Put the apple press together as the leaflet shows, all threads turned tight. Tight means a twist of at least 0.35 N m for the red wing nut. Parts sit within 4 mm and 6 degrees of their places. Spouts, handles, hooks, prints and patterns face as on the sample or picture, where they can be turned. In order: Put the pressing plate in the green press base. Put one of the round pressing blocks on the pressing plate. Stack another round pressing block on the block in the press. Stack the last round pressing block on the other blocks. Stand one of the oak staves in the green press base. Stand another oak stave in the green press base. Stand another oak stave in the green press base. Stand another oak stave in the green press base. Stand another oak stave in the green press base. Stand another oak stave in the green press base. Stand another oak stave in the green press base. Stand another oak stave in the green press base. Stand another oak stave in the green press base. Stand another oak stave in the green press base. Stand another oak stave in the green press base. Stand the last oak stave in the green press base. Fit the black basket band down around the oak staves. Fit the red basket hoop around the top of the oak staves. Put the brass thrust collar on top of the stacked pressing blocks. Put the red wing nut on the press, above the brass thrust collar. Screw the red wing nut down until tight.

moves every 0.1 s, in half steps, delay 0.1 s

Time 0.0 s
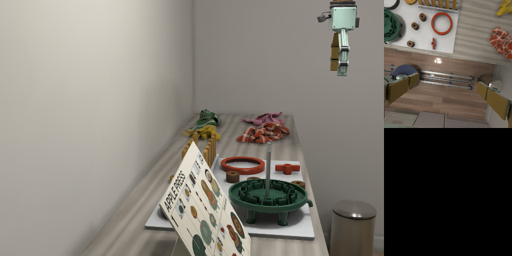C513 R638549678500600500516500599176e668430569

hold
B500496500
B500485500
B500470500
B500456500
B500447500
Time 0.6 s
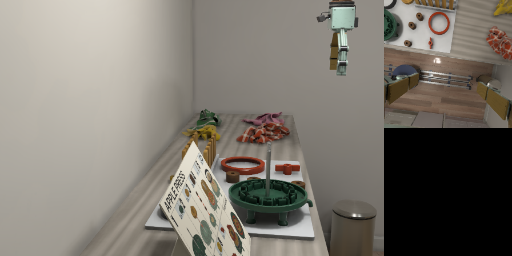C513 R639549686500600501516499599176e668430574

B500443500
B499444500
B499449501
B500459501
B501473500
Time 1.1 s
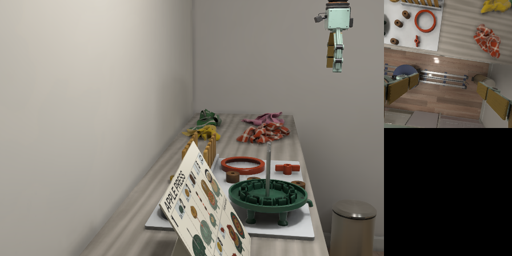C513 R644549713500600500516500599176e673430602

hold
hold
hold
hold
hold
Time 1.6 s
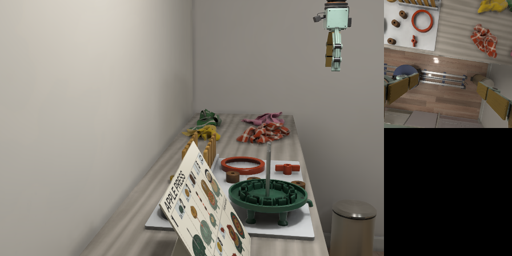C513 R644549717500600500516500599176e674430609

hold
R492486494
R480476486500500500460
R456472467500500500460
R433480449500500500460
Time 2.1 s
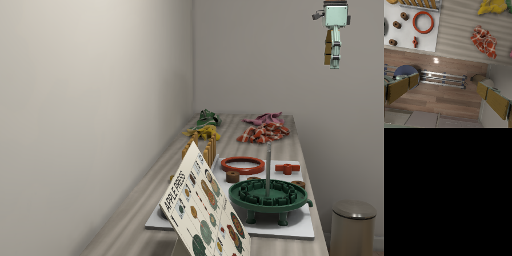C513 R642545716500600500516500599176e673429607

R414492436
R409498430500500500460
R406508430498500501460
R406512430498500501460
R406514430497500503460
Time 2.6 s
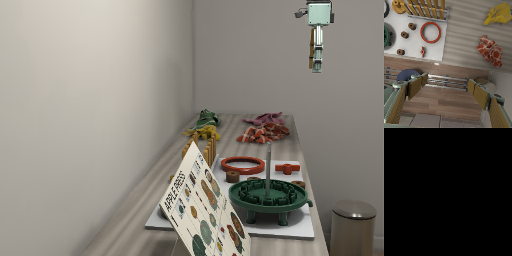C513 R620545699501600501516499599124e666424596

R408518429497500503460
R408522432497498503460
R408524432498498501470
R409524433
R409526430
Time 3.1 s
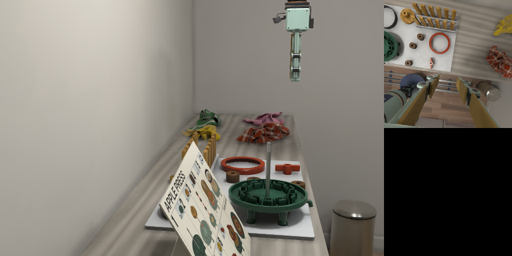C513 R596550681501600501516499599058e656423588

R410526432
R409530433
R409532433
R409532433
R410532432
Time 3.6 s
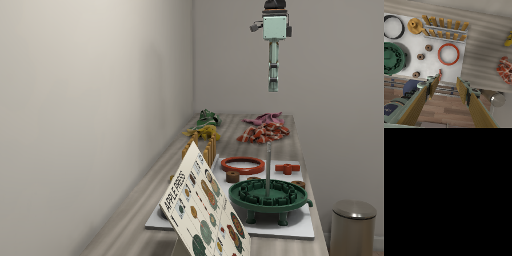C513 R573557664502600501516499599058e644424583

R410532432
R409536433
R410538435
R411540436
R412538433
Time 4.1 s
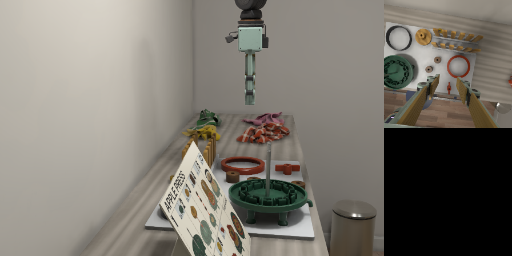C513 R550566647502600501516499599058e631428578

R412542433
R413544435
R414546436
R413548438
R414550436
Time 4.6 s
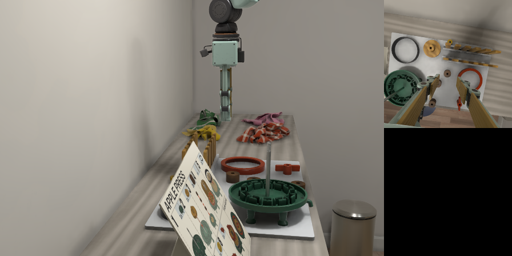C513 R527577630502600501516499599058e615435574

R416554438
R417556440498500504500
R418562441
R424568444
R430576449
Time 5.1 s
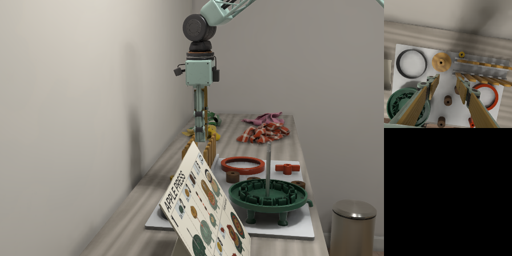C513 R506591614502600500516499599058e598446569

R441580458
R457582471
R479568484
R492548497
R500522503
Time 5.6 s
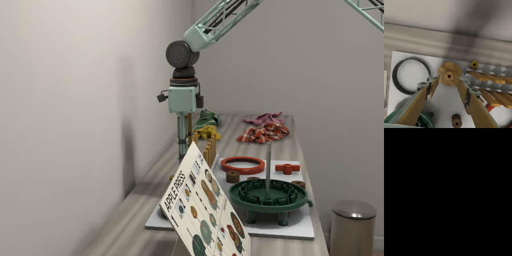C513 R495610605502600500516499599058e584458567

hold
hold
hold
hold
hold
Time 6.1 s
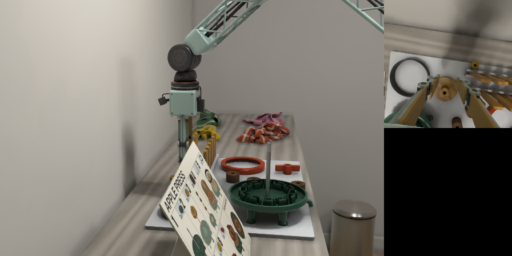C513 R495612606500600500516500599058e584459568

hold
R500488500
R503476500
R517468496
R535476491
